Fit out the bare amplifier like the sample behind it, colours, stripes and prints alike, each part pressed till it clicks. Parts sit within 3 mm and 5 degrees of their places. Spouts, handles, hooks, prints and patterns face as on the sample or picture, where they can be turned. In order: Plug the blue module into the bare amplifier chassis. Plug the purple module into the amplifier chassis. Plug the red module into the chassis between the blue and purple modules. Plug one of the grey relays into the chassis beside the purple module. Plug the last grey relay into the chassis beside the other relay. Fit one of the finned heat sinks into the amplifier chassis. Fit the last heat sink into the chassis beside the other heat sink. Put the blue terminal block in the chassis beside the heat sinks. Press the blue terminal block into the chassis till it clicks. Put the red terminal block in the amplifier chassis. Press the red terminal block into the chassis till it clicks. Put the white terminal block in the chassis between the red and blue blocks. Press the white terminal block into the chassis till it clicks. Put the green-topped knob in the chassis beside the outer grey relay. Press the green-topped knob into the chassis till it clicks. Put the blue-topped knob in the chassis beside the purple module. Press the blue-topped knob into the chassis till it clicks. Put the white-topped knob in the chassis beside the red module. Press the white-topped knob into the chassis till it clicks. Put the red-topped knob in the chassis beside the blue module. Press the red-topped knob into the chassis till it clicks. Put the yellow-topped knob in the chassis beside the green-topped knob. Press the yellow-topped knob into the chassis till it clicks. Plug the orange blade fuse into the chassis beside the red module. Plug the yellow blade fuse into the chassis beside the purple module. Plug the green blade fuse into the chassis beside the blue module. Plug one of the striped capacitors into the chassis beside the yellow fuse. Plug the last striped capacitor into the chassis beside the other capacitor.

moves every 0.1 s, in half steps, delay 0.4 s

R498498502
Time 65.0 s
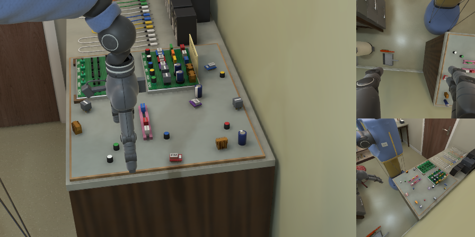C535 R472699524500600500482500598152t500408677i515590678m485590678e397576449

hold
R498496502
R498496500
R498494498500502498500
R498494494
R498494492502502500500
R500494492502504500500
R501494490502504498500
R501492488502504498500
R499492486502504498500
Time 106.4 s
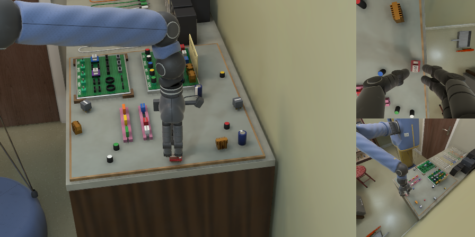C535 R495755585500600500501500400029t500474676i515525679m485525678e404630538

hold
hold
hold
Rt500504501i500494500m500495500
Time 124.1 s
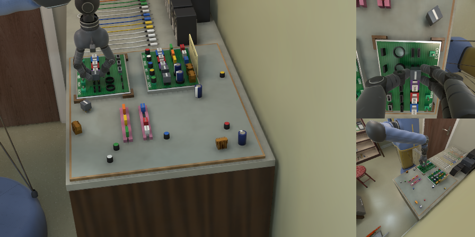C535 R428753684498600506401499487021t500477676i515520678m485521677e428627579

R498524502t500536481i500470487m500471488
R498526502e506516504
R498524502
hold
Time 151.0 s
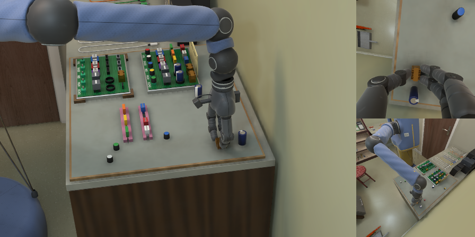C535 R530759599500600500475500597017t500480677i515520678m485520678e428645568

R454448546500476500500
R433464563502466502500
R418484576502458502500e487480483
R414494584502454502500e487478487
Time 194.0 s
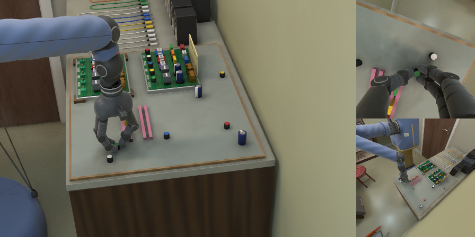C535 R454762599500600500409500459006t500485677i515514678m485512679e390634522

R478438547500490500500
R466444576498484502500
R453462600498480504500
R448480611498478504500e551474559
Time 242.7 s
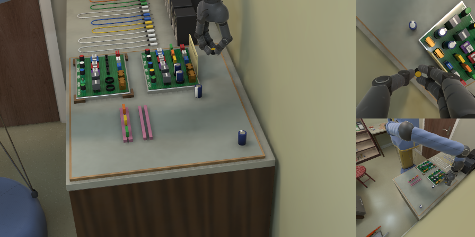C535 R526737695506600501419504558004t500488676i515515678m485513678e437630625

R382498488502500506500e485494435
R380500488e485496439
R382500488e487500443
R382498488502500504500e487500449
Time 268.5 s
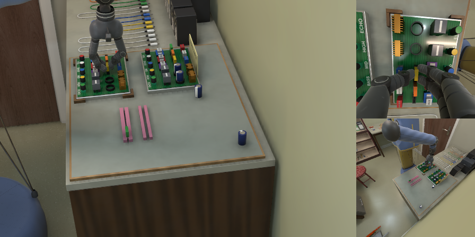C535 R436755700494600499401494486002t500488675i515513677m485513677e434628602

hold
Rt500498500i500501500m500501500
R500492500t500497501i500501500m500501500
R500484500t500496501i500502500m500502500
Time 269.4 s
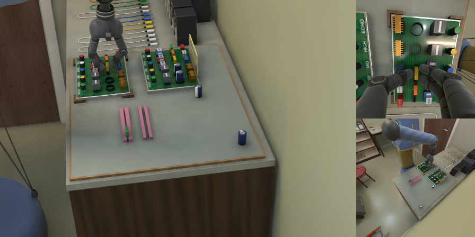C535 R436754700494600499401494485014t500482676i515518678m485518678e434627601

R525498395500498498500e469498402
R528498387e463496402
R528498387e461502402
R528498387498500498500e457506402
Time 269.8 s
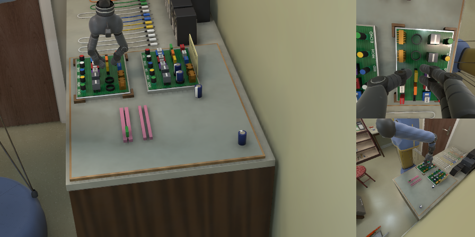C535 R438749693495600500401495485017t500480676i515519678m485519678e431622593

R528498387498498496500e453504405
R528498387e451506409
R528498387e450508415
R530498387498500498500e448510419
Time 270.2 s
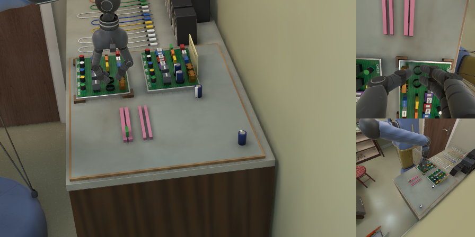C535 R445749668496600500401496484017t500480676i515519678m485519678e423622571

R528496387498500496500e446510423
R526500393e450514429
R523508405e457520440
R518512431498498498500e470516460
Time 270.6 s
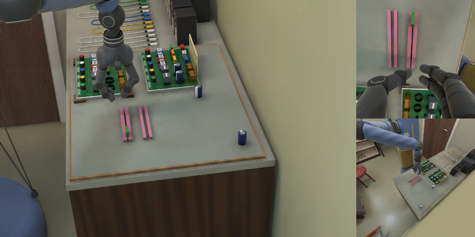C535 R451749643498600500401498483017t500480676i515519678m485519678e411623551

R510510460e485510479
R505504486e495506490
R498500498
hold
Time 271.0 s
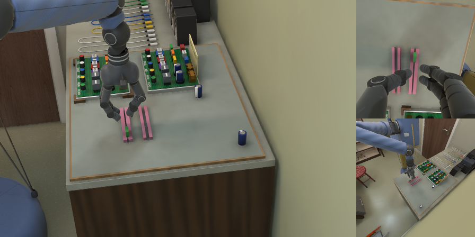C535 R458750618499600500401499483017t500480676i515519678m485519678e400626535

hold
hold
R500506502500502500500
R500516502
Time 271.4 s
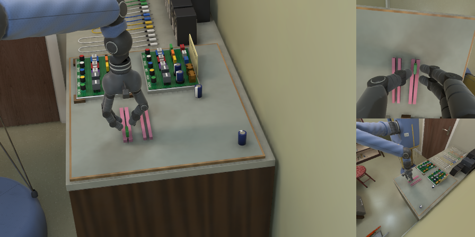C535 R459752613500600500402500482017t500480676i515519678m485519678e398627533

R498522502
R498524502502502500500
R498520502
R498512502
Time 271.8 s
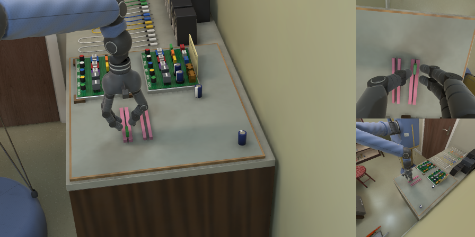C535 R459752613500600500401500483017t500480676i515519678m485519678e398627533

hold
hold
hold
Rt500505500i500496500m500495500
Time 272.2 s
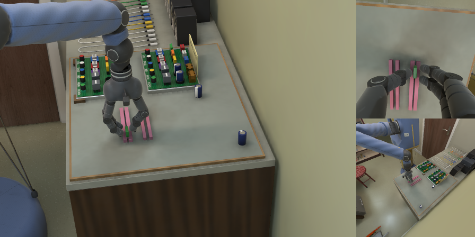C535 R459758613499600501401500484017t500480676i515519678m485519678e399631532

hold
Rt500505500i500496500m500495500
R498498502t500505500i500496500m500495500
Rt500505500i500496500m500495500
Rt500499500i500499500m500500499
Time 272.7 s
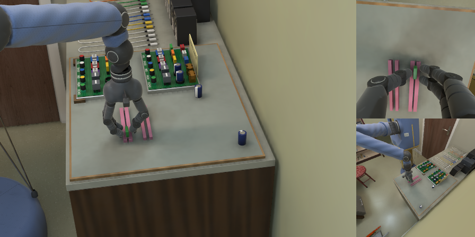C535 R459759613500600501401500484015t500481677i515518678m485518678e399631532

Rt500504498i500498499m500497498
Rt500508496i500495498m500494497
Rt500512495i500493497m500492497
Rm500492497
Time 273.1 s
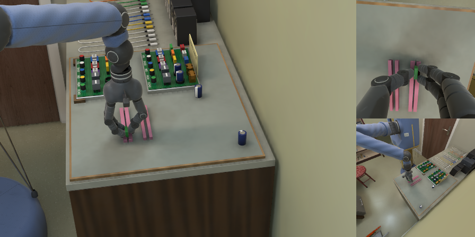C535 R459759613500600501401500484006t500486677i515514678m485514679e399631532

R498492502t500510496
R498482502
R498464506
R495442514e494468508
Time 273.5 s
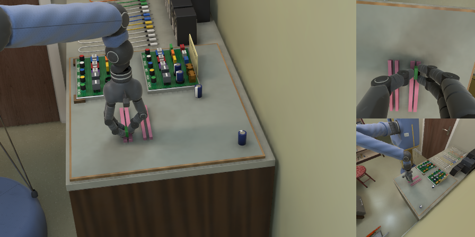C535 R459759613500600501401500484005t500486676i515514678m485513678e399631532

R490428536
R483428565
R477446593498500502500
R472470611e548476571
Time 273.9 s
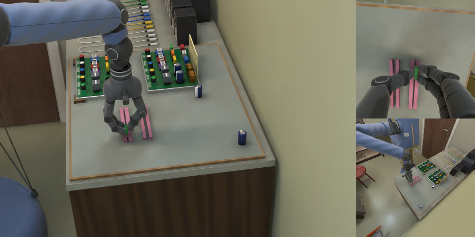C535 R459755613500600501401500484004t500487676i515514678m485513678e399630532

R472488619e554484577
R470494621500500502500e554492579
R468498618500500504500e554496583
R468498620e552500585
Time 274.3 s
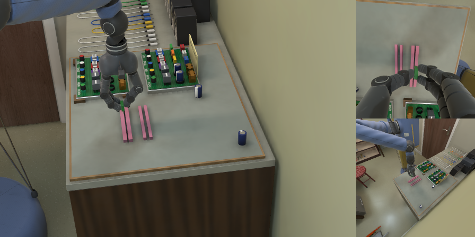C535 R456741626500600500401500484004t500487676i515514678m485513678e402621539

R470498621502500502500e548500587
R470498621502500502500e545502590
R470498619e543506594
R468498618500500502500e539506596
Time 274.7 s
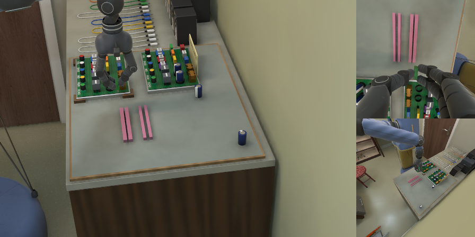C535 R449740652498600499401498484004t500487676i515514678m485513678e414617558

R468498618e535506600
R470498621502500502500e529504602
R470502619
R470512615502500502500
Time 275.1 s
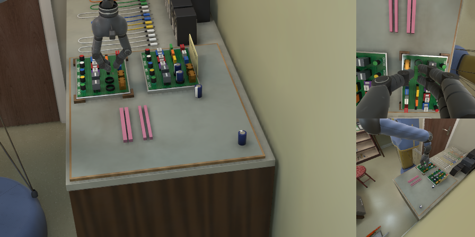C535 R443740679497600499401497484004t500487676i515514678m485513678e424616580

R475526599
R480542573500500502500
R486544545
R495528520
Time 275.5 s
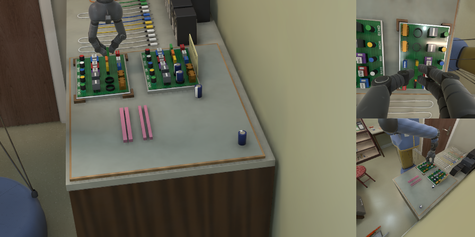C535 R437741705495600499401495484004t500487676i515514678m485513678e431616605

R498514504
hold
R498498502
hold
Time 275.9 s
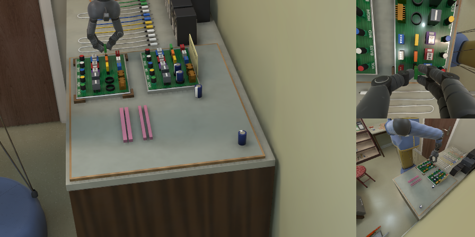C535 R432749722493600498401493484004t500487676i515514678m485513678e435624622

hold
R498500502502496498500e498496502
R498502504502494498500e500498500
R498502504
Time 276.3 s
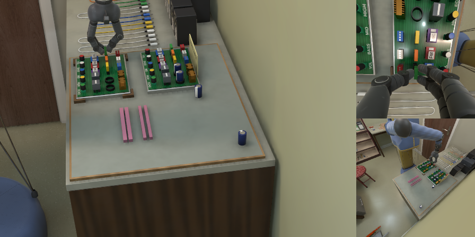C535 R432751722494600499401493484004t500487676i515514678m485513678e436625622

R500506502500498500500
R500508502
R498506502
hold
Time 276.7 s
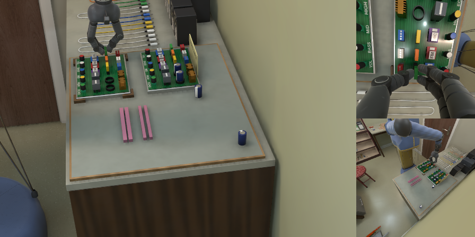C535 R432751723494600500402494482004t500487676i515514678m485513678e436624622

hold
R500508502t500513494i500490496m500489496
R500516502t500523488i500482492m500481492
R500520502t500532481i500475487m500474487
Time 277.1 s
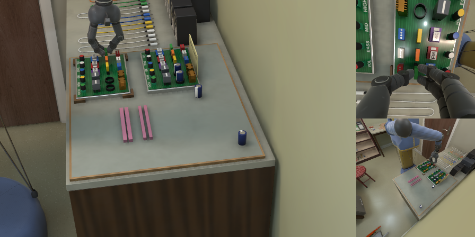C535 R432753723494600500402494481004t500487676i515513677m485513678e436625622

R498522502i500474487m500473487
R498526502t500531481i500475488
R498530500
R500524502
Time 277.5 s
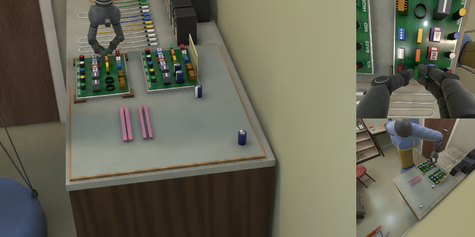C535 R433753723494600500402494481003t500488676i515513677m485513677e436626623

R498520502
R498510502
R498500502
R498498502
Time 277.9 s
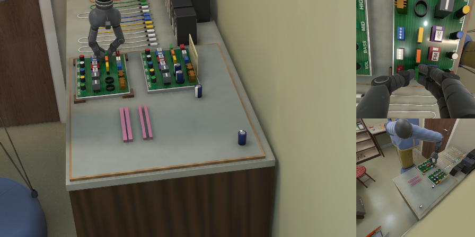C535 R433756723494600500402494481002t500489674i515513677m485513677e437628623

R498496502
hold
hold
Rt500516492i500487495m500486494
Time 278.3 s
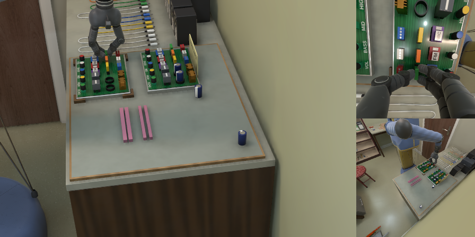C535 R433755723494600500402494481002t500489674i515514677m485513677e437628623

Rt500501500i500499500m500499500
Rt500499500i500501500m500501500
Rt500498500i500503500m500503500
Rt500498499
hold
Rm500501500
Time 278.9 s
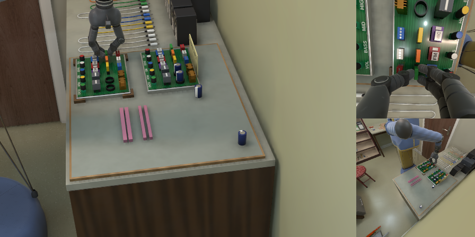C535 R433755723494600500402494481005t500487675i515515677m485514678e437628623

Rt500498500m500502500
R498492502t500496501i500501500
R498484502
R502470498500502500500t500497501i500502500m500501500
R508456494t500498501e491472485
R525460481500506500500i500501501
R552478465500514498500t500499501
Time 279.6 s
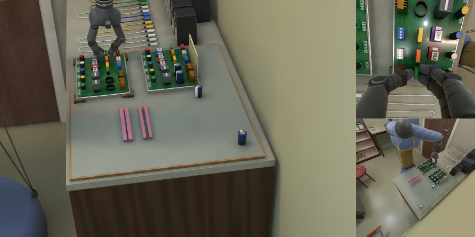C535 R433755723494600500402494481012t500483675i515517677m485518678e436627623

R575494450500520498500
R591498439498524498500
R598498435498524498500e495504450
R598498433498524498500e494504454
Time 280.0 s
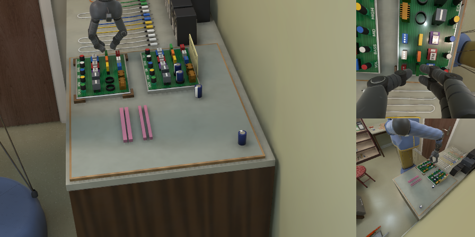C535 R436747720494600500402494484016t500480676i515519678m485519678e435622619

R598496433498526496500e496510458
R598498435498526496500e498512464
R598498433498526496500e498512470
R598498433498526496500e499514478
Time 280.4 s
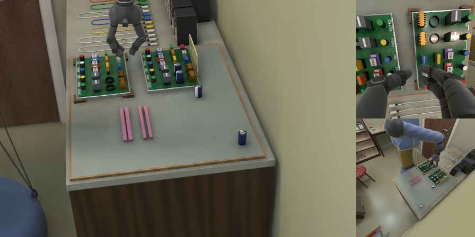C535 R455747707495600501400495500017t500480677i515519678m485519678e434623608

R598498433498526496500e501516482
R598498435498524496500e503514490
R598498435498524496500
R595498437498524496500
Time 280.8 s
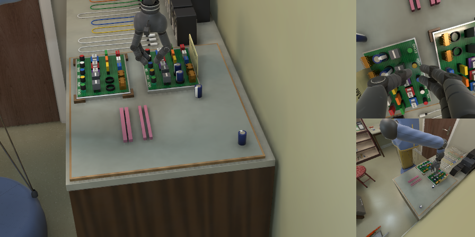C535 R478746692497600501402497520017t500480677i515519678m485519678e433625599

R581502446496522496500
R558510461496516496500
R535512478498510496500
R514510493
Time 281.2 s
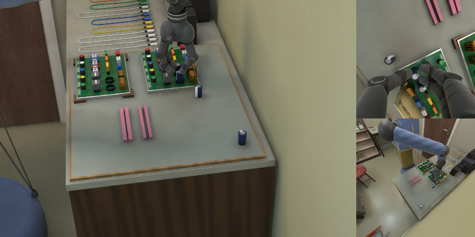C535 R500747677498600501408498539017t500480677i515519678m485519678e433628596

R502504500
R496500502
hold
R498498502
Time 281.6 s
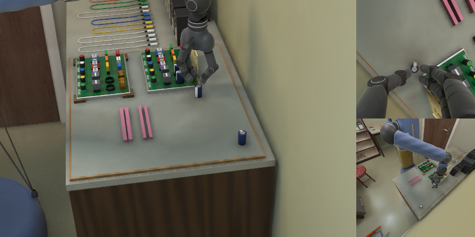C535 R514749667499600500414499550017t500480677i515519678m485519678e435632597

hold
R498502502500496500500t500492500i500508500m500508500
R496510504500488500500t500491500i500509500m500509500
R496518504500482500500
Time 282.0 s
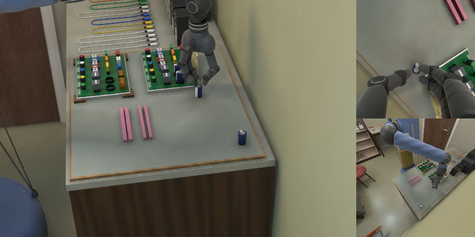C535 R514750666500600500414500550017t500480677i515519678m485519678e435632597

R498524502500480500500
R498522502500484500500i500501500
R498514502e504508508
R498506502
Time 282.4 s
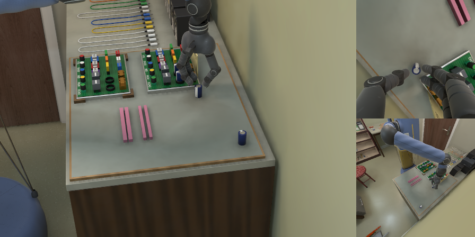C535 R514752667500600500411500545030t500473677i515526678m485525678e435633597

hold
hold
hold
Rt500505500i500494500m500495500
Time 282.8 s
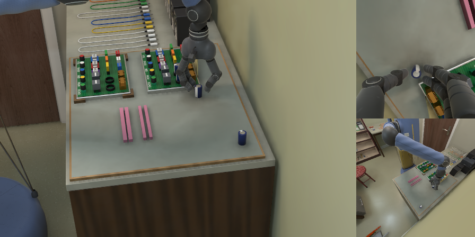C535 R514756667500600500407500537034t500471677i515528678m485528678e435634598

hold
Rt500505500i500494500
Rt500505500i500494500m500495500
Rt500505500i500494500m500496500
Rt500505500i500494500m500495500
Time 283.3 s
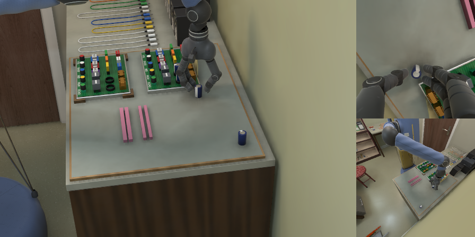C535 R514757667500600500407500537030t500473677i515525678m485526678e435634598

Rt500505500i500494500m500495500
Rt500500499i500499499m500495500
Rt500499499m500495500
Rt500506498i500494498m500498499
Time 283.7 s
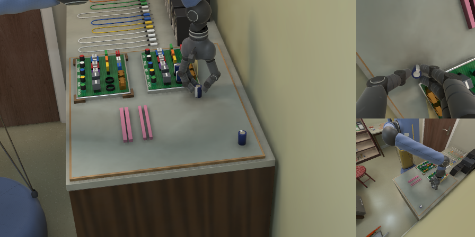C535 R514757667500600500407500537018t500479677i515519679m485520678e435634598

Rt500511497i500492498m500497498
hold
R496492502m500496498
R496484502i500491497m500495498
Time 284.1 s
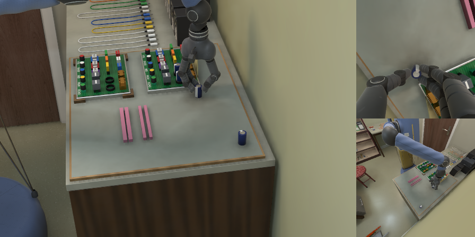C535 R514757667500600500407500537016t500478677i515518678m485516678e435634598

R486464505500504500500
R465442510500510500500
R435436517500518500500
R407448523500526502500
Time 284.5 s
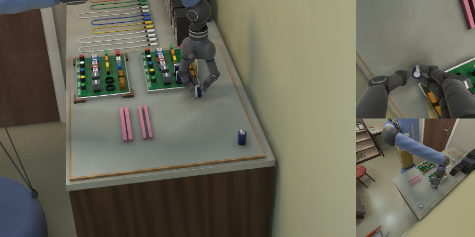C535 R514756667500600500407500537014t500481676i515518679m485517678e435634598

R390468528500532502500e484478465
R384486530500534502500t500509497i500490497m500494498e481464477
R380496532500534504500t500510496i500489496m500493497e485478479
R380498532500536504500t500511496e491500476
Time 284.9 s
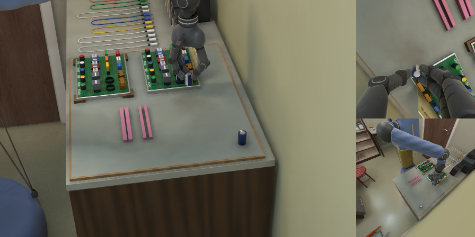C535 R504745669501600500411500546014t500481677i515517679m485517678e433628593

R380498532502536504500e495510476
R380500532502534502500e497510480
R380502530500534504500e501514486
R382502530500534504500e504516496
